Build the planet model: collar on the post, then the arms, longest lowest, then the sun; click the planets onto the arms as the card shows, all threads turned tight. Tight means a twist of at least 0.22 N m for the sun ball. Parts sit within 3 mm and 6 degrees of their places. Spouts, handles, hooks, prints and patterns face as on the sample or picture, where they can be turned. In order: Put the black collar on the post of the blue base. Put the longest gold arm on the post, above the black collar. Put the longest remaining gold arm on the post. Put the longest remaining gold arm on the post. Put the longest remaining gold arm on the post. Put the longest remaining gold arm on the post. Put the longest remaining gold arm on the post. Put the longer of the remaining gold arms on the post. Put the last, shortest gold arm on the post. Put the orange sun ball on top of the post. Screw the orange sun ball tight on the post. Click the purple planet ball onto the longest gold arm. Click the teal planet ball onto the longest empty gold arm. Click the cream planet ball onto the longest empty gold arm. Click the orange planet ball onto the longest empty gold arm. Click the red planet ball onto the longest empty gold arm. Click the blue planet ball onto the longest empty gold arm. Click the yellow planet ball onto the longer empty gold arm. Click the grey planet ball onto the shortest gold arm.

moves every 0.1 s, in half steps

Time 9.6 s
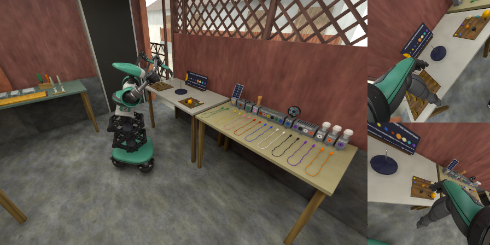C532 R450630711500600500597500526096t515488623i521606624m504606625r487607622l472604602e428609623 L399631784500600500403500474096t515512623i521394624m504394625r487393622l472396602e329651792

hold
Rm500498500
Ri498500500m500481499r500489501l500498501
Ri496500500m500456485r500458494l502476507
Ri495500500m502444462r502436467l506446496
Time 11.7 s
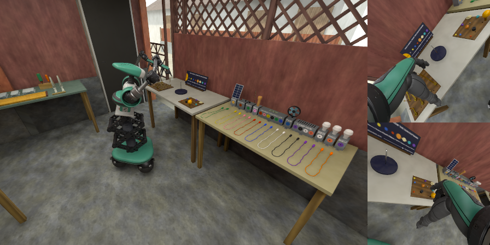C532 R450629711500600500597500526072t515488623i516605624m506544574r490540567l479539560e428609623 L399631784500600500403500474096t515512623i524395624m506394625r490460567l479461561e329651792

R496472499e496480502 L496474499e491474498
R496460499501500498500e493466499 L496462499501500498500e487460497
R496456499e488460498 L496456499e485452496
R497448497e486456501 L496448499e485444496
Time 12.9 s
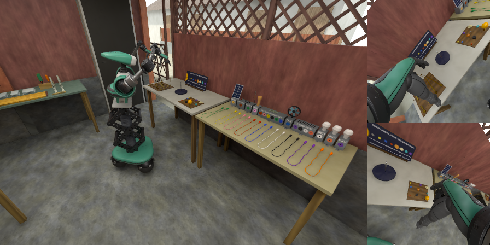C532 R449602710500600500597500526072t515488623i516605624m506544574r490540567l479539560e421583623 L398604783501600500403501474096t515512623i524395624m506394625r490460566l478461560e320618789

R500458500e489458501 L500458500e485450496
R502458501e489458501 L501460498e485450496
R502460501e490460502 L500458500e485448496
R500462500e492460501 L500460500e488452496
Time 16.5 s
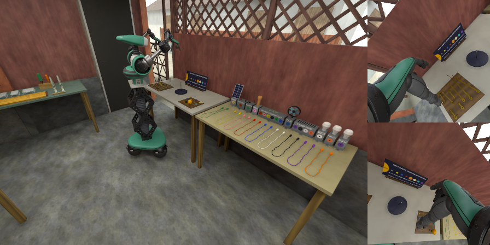C532 R477574789500600500592500538072t515488623i516605624m506544574r490540567l479539560e453554695 L416576854500600499407500462096t515512623i524395624m506394625r490460566l478461560e329582843

B524523509
L497496495 B518517507
B513512504
B507506502
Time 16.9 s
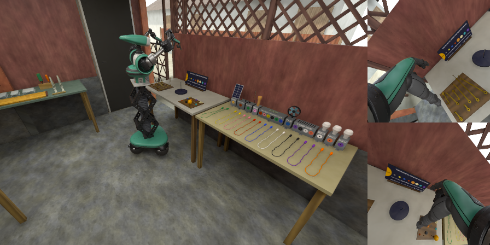C532 R479575799500600500592501540072t515488623i516605624m506544574r490540567l479539560e458554707 L418576864500600499408500461096t515512623i524395624m506394625r490460566l478461560e331582852

hold
hold
hold
hold
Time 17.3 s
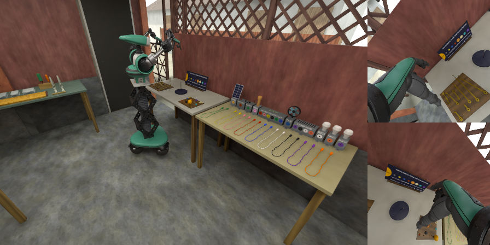C532 R479574798500600500592500540072t515488623i516605624m506544574r490540567l479539560e458554708 L417575863500600500408500460096t515512623i524395624m506394625r490460566l478461560e331582853

hold
R505504491t500501500i500499500
R509512474502500501500t500506502i499494502
R514540452506500502500t500511501i500489501
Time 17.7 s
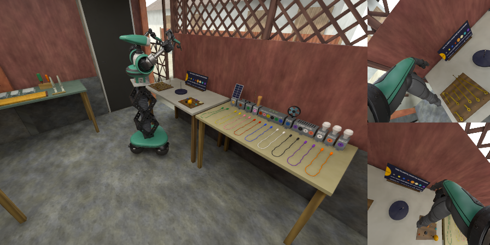C532 R480575797500600500592500540069t515489623i515604624m506544574r490540567l479539560e460555705 L417576864500600499408500460096t515512623i524395624m506394625r490460566l478461560e331582853

R516568439507500503500t500515501i500485501
R519586433507500503500t500512500i500488500
R520588434506498505500t500510500i500490500
R519590435505498504500t500511500i500488500
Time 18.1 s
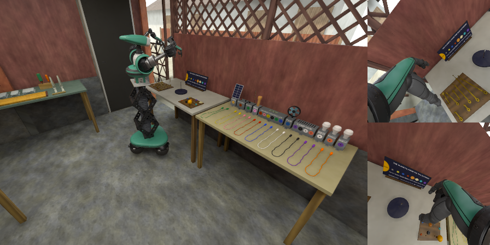C532 R485594782497600506591500541044t515506625i515586626m506544574r490540567l479539560e468563688 L418576863500600500408500460096t515512623i524395624m506394625r490460566l478461560e331582853

R519590435505500504500t500513500i500488500
R516588436506500502500t500511500i500489500
R517588434507500503500t500509500i500495500
R519588433506498505500t500498500
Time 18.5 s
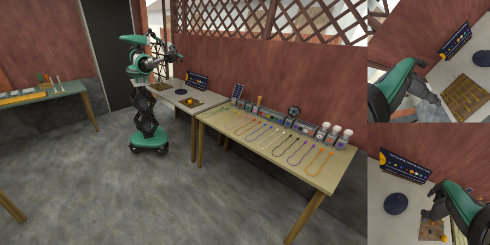C532 R488612769495599511591500541025t515519625i515574626m506544574r490540567l479539560e471574671 L417576863500600500408500460096t515512623i524395624m506394625r490460566l478461560e331582853

R519590433505498504500t500503499i500493499m500500499r500500499
R517590434506500502500t500501500i500497500m501500500
R517590434506500502500t500504499i500496499e477540424
R517588434505500504500t501512498i501490498m500500498r500500498l500501498e474542427
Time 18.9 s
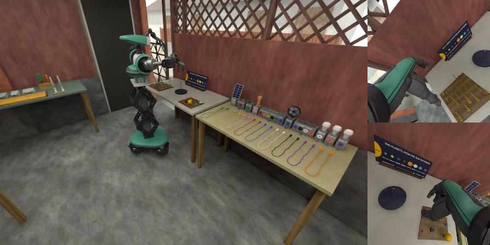C532 R493631756493599515591500541021t515521624i516570625m507543574r490540566l479539559e468584654 L417576863500600500408500460096t515512623i524395624m506394625r490460566l478461560e331582853

R519588435505500504500t500501500i500499500m499500500r500501500l500501500e469542431
R519588435507500503500t500507499i500494499m499500499r500500499l500500499
R520590434507500503500t499496501i499507501m500500502r500500501l500500501
R519590433506498502500m500500501
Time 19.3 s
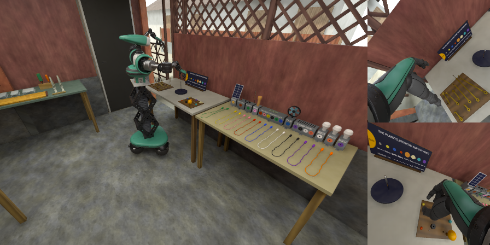C532 R497650743491598520591500541015t515525624i516568625m506543574r490540565l479539559e461593641 L417576863500600500408500460096t515512623i524395624m506394625r490460566l478461560e331582853

R517590434506498502500
R517590434506500502500
R519588435507500503500
R519590435507500503500
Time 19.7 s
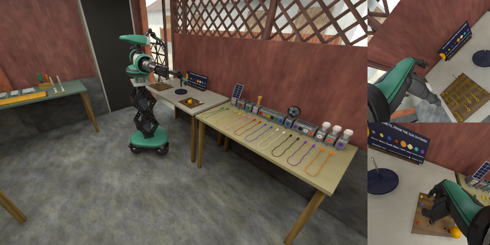C532 R501668729489596524591500542020t515522624i515572625m506543574r490540566l479539559e453598632 L417576863500600500408500460096t515512623i524395624m506394625r490460566l478461560e331582853

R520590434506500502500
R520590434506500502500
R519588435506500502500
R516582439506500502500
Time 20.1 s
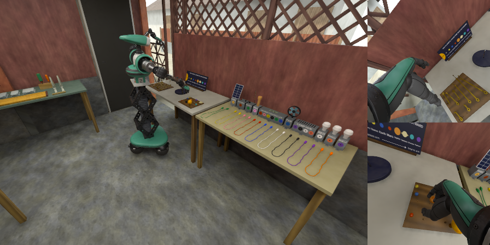C532 R505687716487595528591500542020t515522624i515572625m506543574r490540566l479539559e449602629 L417576863500600500408500460096t515512623i524395624m506394625r490460566l478461560e331582853

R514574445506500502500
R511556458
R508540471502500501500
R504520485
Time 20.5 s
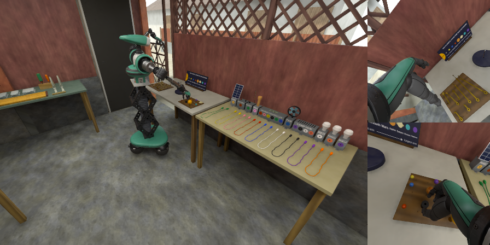C532 R507697708486594530591500542020t515522624i515572625m506543574r490540566l479539559e449604629 L417576863500600500408500460096t515512623i524395624m506394625r490460566l478461560e331582853

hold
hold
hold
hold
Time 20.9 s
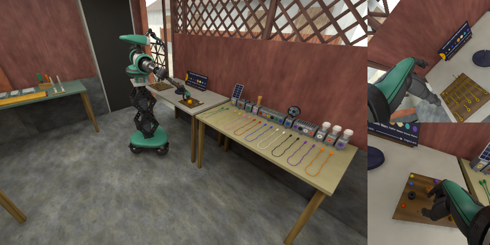C532 R507698708486594530591500542020t515522624i515572625m506543574r490540566l479539559e449604629 L417576863500600500408500460096t515512623i524395624m506394625r490460566l478461560e331582853

hold
hold
R503492515
R502486533e514498511
R498494553501502498500
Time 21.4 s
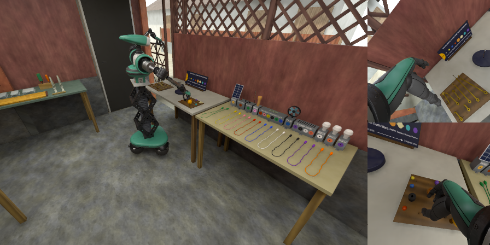C532 R507697711486594530591500542020t515522624i515572625m506543574r490540566l479539559e450604630 L417575863500600500408500460096t515512623i524395624m506394625r490460566l478461560e331582853

R496508562
R490512556
R490504541
R492498522
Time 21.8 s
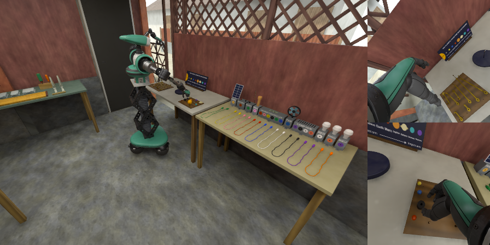C532 R506698721486594531591500542020t515522624i515572625m506543574r490540566l479539559e454608635 L418576864500600500408500460096t515512623i524395624m506394625r490460566l478461560e331582853

hold
hold
hold
hold
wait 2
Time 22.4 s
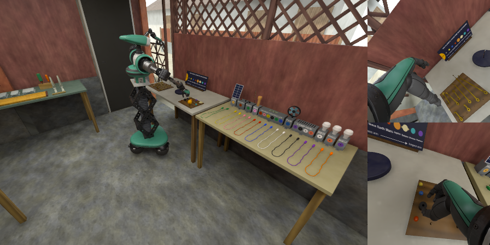C532 R506698723487594531591499542020t515522624i515572625m506543574r490540566l479539559e454608635 L417576863500600500408500460096t515512623i524395624m506394625r490460566l478461560e331582853

R497524503
R497546507
R497554507
R499540504
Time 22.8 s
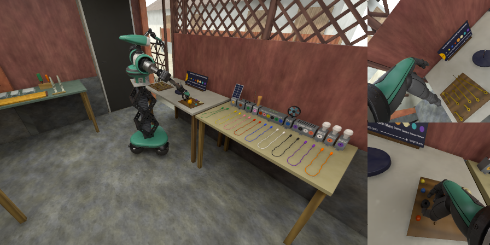C532 R505705724486594531591500542020t515522624i515572625m506543574r490540566l479539559e456612638 L417576863500600500408500460096t515512623i524395624m506394625r490460566l478461560e331582853

R500524500
hold
hold
Rt500503500i500498500
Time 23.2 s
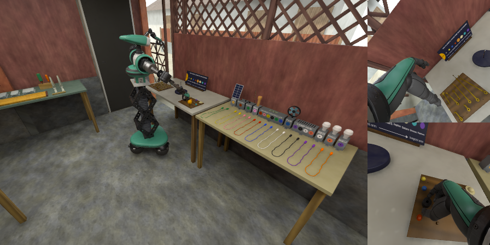C532 R505708724487594531591499542020t515522624i515572625m506543574r490540566l479539559e456614639 L417576863500600500408500460096t515512623i524395624m506394625r490460566l478461560e331582853

Rt500509500i500493500
Rt500512500i500489500
Ri500489500
Rt500502499i500497499
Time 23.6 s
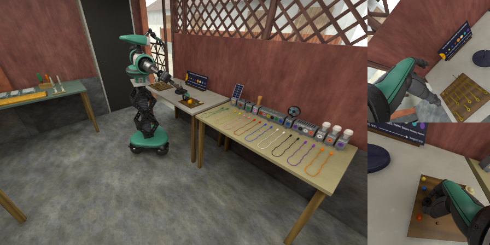C532 R505708724487594531591499542012t515529625i515567626m506543574r490540566l479539559e456614639 L417576863500600500408500460096t515512623i524395624m506394625r490460566l478461560e331582853

R498500499t501506497i501494497m500500497r500500497l500500498
Rt502510496i502491496l501500497
Rm500500497r500500497
Rt501511498i501490498m500500497r500500497l501501498
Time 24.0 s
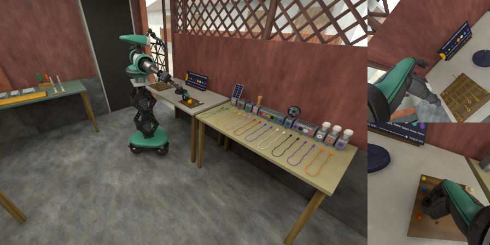C532 R505708724487594531591499542011t515529624i516566625m506543571r490540563l479539557e456614639 L417576863500600500408500460096t515512623i524395624m506394625r490460566l478461560e331582853

Rm500500497r500500497l501500498
Rm500500497l500500498
R500496503m500500497r500500497l500500498
R498480512
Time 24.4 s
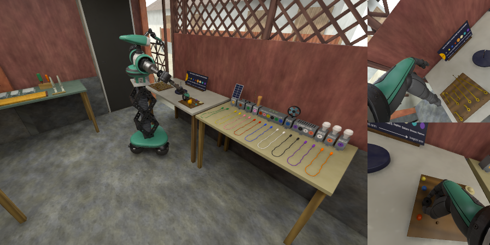C532 R505708724487594531591499541011t515529624i515567625m506544568r490540561l479540555e456614639 L417576863500600500408500460096t515512623i524395624m506394625r490460566l478461560e331582853

R497460526i502489497m500500497r500501497l500501498
R494450552
R489450576m500500497l500501498e526492529
R487450592m500501498r500501499
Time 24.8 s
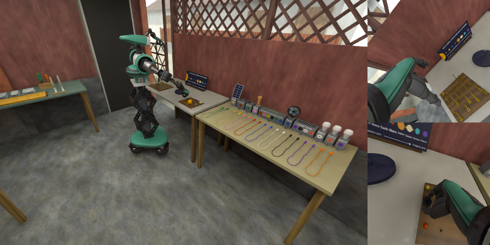C532 R504699734487594531591499541011t515529624i516566625m506544565r490541558l478541552e458612641 L417575863500600500408500460096t515512623i524395624m506394625r490460566l478461560e331582853

R487446595
R487446595
R488446594t501511497r499501499l500501499
R487448595
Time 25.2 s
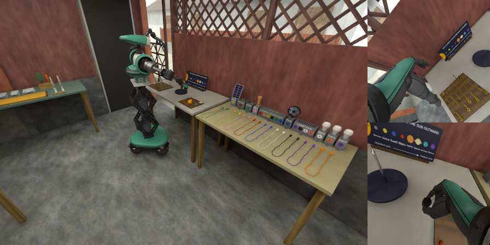C532 R501689753486594531591500542011t515529624i516566625m506545563r490542557l478541551e465612651 L417576863500600500408500460096t515512623i524395624m506394625r490460566l478461560e331582853

R487448595
R486448594
R488446594e528486574
R488446594
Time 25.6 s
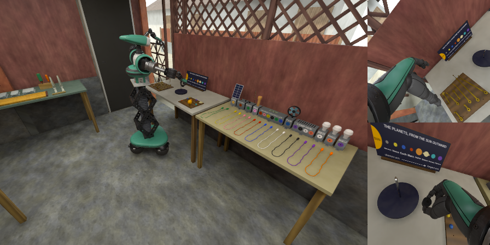C532 R498678773486594531591500542011t515529624i516566625m506545563r490542556l478542551e471611665 L417576863500600500408500460096t515512623i524395624m506394625r490460566l478461560e331582853

R487448592
R487452585
R489456576501502498500
R492466558
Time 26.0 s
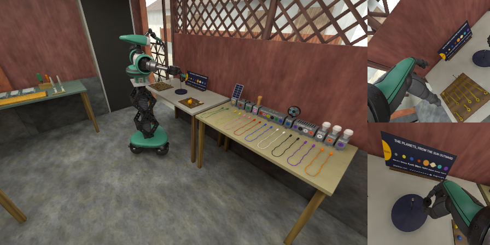C532 R496668791486594531591500542011t515529624i516566625m506545563r490542556l478542551e474609681 L417576863500600500408500460096t515512623i524395624m506394625r490460566l478461560e331582853

R496478540
R499488520
hold
hold
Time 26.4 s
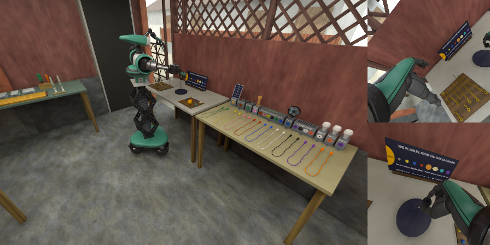C532 R495665796487594531591499541011t515529624i516566625m506545563r490542556l478542551e474608686 L417576864500600500408500460096t515512623i524395624m506394625r490460566l478461560e331582853

hold
hold
hold
R500498500
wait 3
R497500500
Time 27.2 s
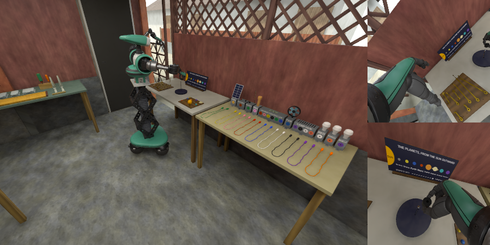C532 R495665796487594531591499541011t515529624i516566625m506545563r490542556l478542551e474608686 L417576863500600500408500460096t515512623i524395624m506394625r490460566l478461560e331582853

R496502502
R493504505
R492504506499500502500
R491502508
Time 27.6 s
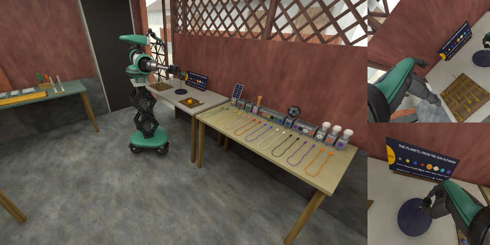C532 R494666797486594531591500541011t515529624i516566625m506545563r490542556l478542551e474609687 L417576863500600500408500460096t515512623i524395624m506394625r490460566l478461560e331582853

R491502508
R492504506
R492504506
R493504505
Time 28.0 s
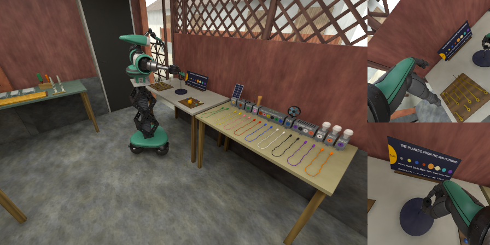C532 R492666799486594531591500541011t515529624i516566625m506545563r490542556l478542551e474609688 L417576863500600500408500460096t515512623i524395624m506394625r490460566l478461560e331582853

R495506503
R499510502
R499510502500498500500
R500512500
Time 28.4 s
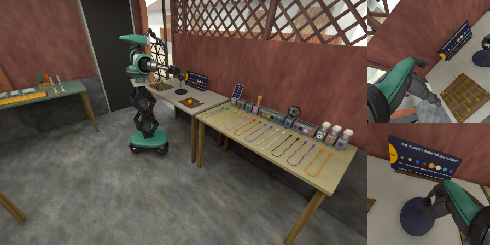C532 R492668799486594530591500542011t515529624i516566625m506545563r490542556l478542551e473610689 L417576863500600500408500460096t515512623i524395624m506394625r490460566l478461560e331582853

R498512499
R498512499
R497510500
R500510500
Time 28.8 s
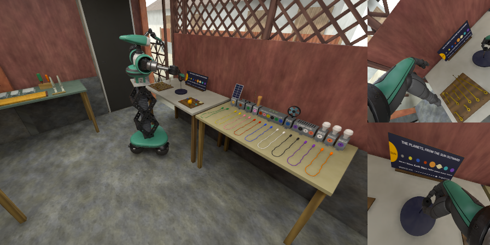C532 R491671799486594530591500542011t515529624i516566625m506545563r490542556l478542551e473611689 L417576863500600500408500460096t515512623i524395624m506394625r490460566l478461560e331582853

R500506500t502511497i501490497r500501500
hold
hold
hold
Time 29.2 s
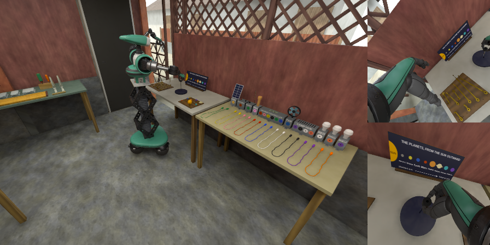C532 R491672799486594530591500542011t515529624i515566625m506545563r490543556l478542551e473612689 L417576863500600500408500460096t515512623i524395624m506394625r490460566l478461560e331582853

R500524500t502509497i501491498
R500550500t501508498i501492499
R498568499t501507498i501493499
R500570500i501493499
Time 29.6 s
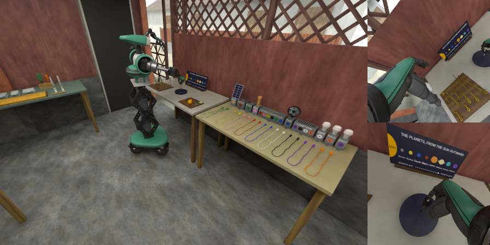C532 R491682799486594530591500542012t516529624i515567626m506545563r490543556l478542551e472615690 L417576863500600500408500460096t515512623i524395624m506394625r490460566l478461560e331582853

R498574499i501494498l501499501
R498574499t500506499m500500501
R498574499r500500501
R498570499l500500501
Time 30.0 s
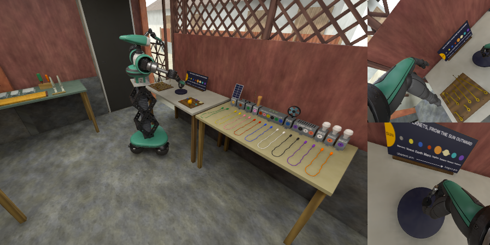C532 R491697799486594530591500542012t515529624i515567625m506544564r490543557l478541551e469623693 L417576863500600500408500460096t515512623i524395624m506394625r490460566l478461560e331582853

R498560499m500500501
R498544499500500500500
R498524499
R500508500
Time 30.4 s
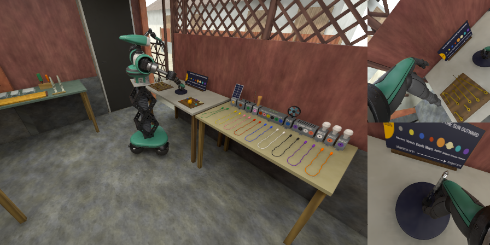C532 R491705799486594530591500542012t515529624i515567625m506544565r490543557l478541552e467627695 L417576863500600500408500460096t515512623i524395624m506394625r490460566l478461560e331582853

hold
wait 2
Rt500505499m500500501r500499501
Rt500502500i500497500 L495496509t500495501i500509501m500506500
Rt500501500i500500501m500500499r500500499 L485492524500504500500t500489501i500514501m500511500
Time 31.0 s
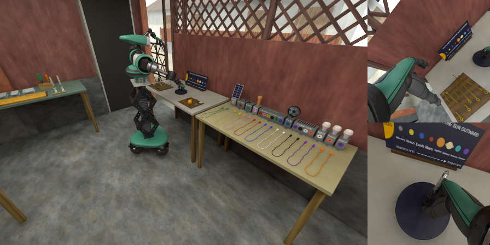C532 R492705799486594530591500542012t515529624i515568625m506544565r490542558l478541552e467628695 L417575864500600500408500460096t515511623i524397625m506395625r490460566l478461560e331582853

R500496500t500499500i500501500m500500499r500501499 L481514523500510500500t500489501i500514500m500512500
Rt500498500i500501500 L482558503498518499500t500487500i500511500m500512500
R500494500t500497500i500502499 L485594483498524499500t500488500i500512500m500512500
R500492500t500497500i500503500 L489606473500528500500t500487500i500513500m500512500e533650498
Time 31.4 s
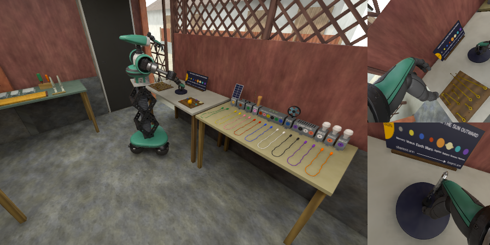C532 R491704799486594530591500542016t515526625i515570625m506544564r490543557l478541552e467627695 L413588865501600499404501473064t515494624i524417625m506413625r490460566l478461560e336601856

R503478493 L491608470500528500500t500487500i500512500m500512500e509622479
R509462479t500497500i500501500m500499504r500498502l500499502 L487610469500528500500t500488500i500512500m500512500e479600465
R516446461t500497500m500500506r500498504l500499504 L487608469500528500500t500490500i500505500m500512500e468588456
R521440442496500499500m500500506r500500504 L486608470499528502500t500491500i500505500m500505500e459574452
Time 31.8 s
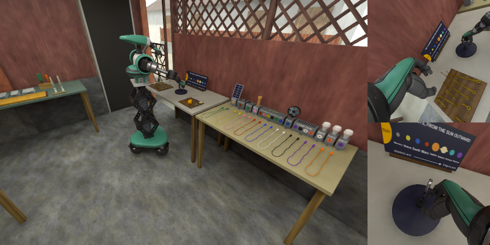C532 R493698795486594530591500542019t515524625i515572625m506544568r490541559l478541554e469624690 L412608859501600499400501490039t515481624i524429625m506426625r490460566l478461560e334624849

R528438427493500497500m500500506r500500504l501499504 L487606471498528499500t500498500i500503500m500505500e465572445
R530444416490500497500m500499504r500501503l501499503 L489608473498526499500t500497500e470574439
R532446410490500497500m500500502r500500502l501499503 L489608473498526499500
R533446408490500497500m500500502r500500502 L489606473500528500500t501491498i499504499m500505498r500499498l501500498
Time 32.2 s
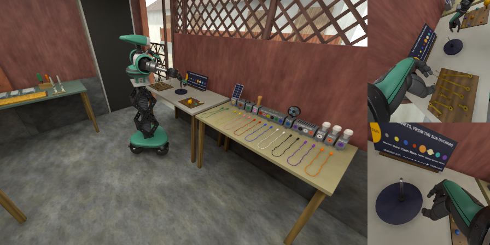C532 R500684776489596524591500541020t515523625i515572625m506543573r490542564l479539559e472614675 L409634853502600498401502512030t515476624i524432625m506431625r490460566l478461560e328639837

R532448410490498497500 L487608471500528500500t500499500i500501500m500501500r500499500l501500500
R532448410488498496500m500500501l500500501 L487608471498528499500t499500500i500499500
R532448410488500496500r500499501 L489608473498526499500t499503501r500500501
R532448410490500497500 L487608474498526499500
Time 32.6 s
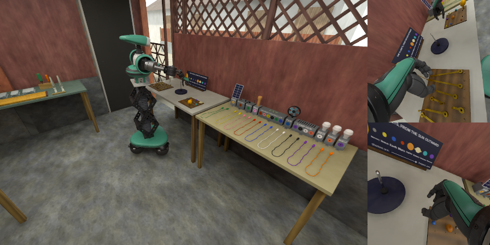C532 R506673757492598517591500541020t515522625i515572625m506543574r490541565l478539560e470606660 L406656847502600497405503531029t515475624i524431625m506432625r490459566l479461560e322648823

R530448409490500497500r500499501e475460433 L487608474500528500500
R530448409489500494500e471462435 L489606473500528500500
R532448410489500494500 L489606473498528499500
R532448410490500497500 L486608473498526499500
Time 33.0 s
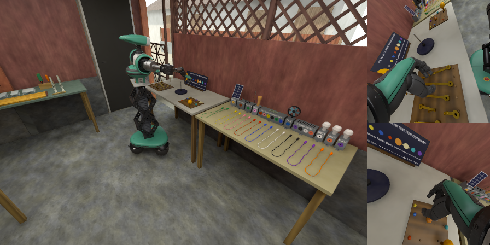C532 R513663738496599510591499541020t515522625i515572625m506543574r490540566l478539560e464598646 L404679841502600495413504549029t515475624i524431625m506432625r490460566l479461560e318650813

R532446410490500497500 L487604474498526499500
R532448410488500496500 L488596477500524500500
R531450414488500496500 L490580481501520498500
R527454422490500497500 L493558487501514498500
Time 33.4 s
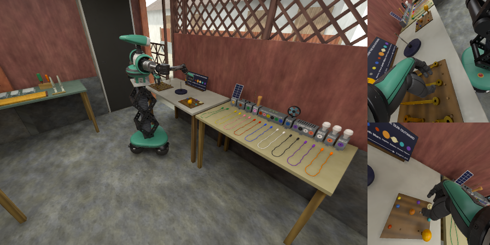C532 R518653722498600504591500541020t515522625i515572625m506543574r490540566l478539560e456595635 L402696837502600495421504562029t515475624i524431625m506432625r490460566l479461560e317651810

R523462436493500497500 L496534492500508500500
R518472453494500498500 L498514496500504500500
R511482470
hold
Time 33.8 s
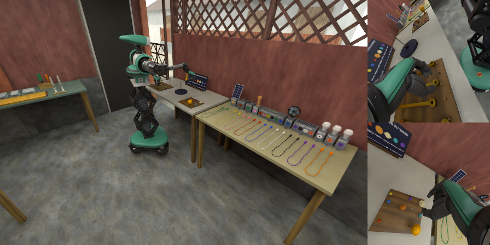C532 R522647711500600500591500542020t515522625i515572625m506543574r490540566l478539560e451594631 L401700835502600495424505565029t515475624i524431625m506432625r490460566l479461560e317652809

hold
hold
R500500500
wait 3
L502524501
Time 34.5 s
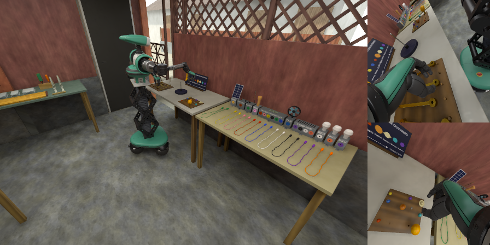C532 R522647711500600500591500542020t515522625i515572625m506543574r490540566l478539560e451594630 L402701836502600495424505565029t515475624i524431625m506432625r490460566l479461560e317652809

L503546500
L503552500498500499500
L500540500
L500524500
